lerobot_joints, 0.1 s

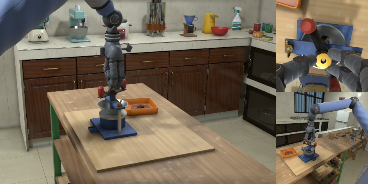R joints 134 21 -119 106 -68 36 -99, 713 -43 204, 0 1 -100, 1 -100 -1, 19, tips 0 -21 176, 15 19 177, -15 21 177. Torso joints 548. Base. Camera 207 -1338 616, 41 86 -30, 90 -43 2
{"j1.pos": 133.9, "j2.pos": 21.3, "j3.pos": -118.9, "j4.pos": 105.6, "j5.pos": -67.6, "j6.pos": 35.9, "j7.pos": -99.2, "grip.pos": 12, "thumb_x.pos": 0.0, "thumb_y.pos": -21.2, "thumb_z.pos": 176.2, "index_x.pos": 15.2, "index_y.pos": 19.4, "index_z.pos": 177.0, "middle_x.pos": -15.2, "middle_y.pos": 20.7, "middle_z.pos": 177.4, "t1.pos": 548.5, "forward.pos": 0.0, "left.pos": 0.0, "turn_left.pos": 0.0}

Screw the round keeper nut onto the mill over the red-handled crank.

{"j1.pos": 132.3, "j2.pos": 21.9, "j3.pos": -116.5, "j4.pos": 105.4, "j5.pos": -70.2, "j6.pos": 34.6, "j7.pos": -76.5, "grip.pos": 3, "thumb_x.pos": 0.0, "thumb_y.pos": -9.9, "thumb_z.pos": 172.5, "index_x.pos": 15.2, "index_y.pos": 10.2, "index_z.pos": 173.6, "middle_x.pos": -15.2, "middle_y.pos": 12.8, "middle_z.pos": 174.9, "t1.pos": 548.7, "forward.pos": 0.0, "left.pos": 0.1, "turn_left.pos": 0.0}
